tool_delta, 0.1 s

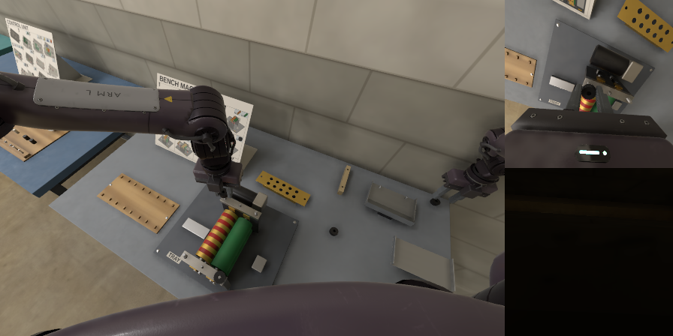R 663 636 335, 0 100 0, 94 0 -34, 39. L -82 511 286, 0 100 0, 99 0 -17, 26. Base. Camera 1511, 0 81 59, 100 0 0

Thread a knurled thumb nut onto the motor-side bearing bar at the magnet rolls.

R500500500 L500500501500500500497 B500500500
